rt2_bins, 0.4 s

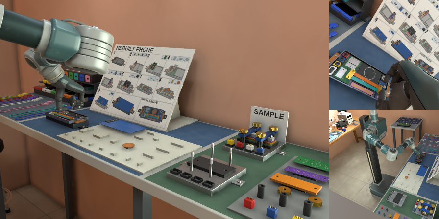R 512 74 51, -3 2 -100, 100 -6 -3, 9, tips 18 30 106, 18 64 108, 6 44 74, -10 40 66, -21 40 59. Base. Camera -48 -876 332, 72 65 -25, 68 -74 1

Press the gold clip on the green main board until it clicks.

0 129 158 124 126 126 130 250 128 130 128 129 122 128 128 128 128 128 128 128 128 128 128 128 128 128
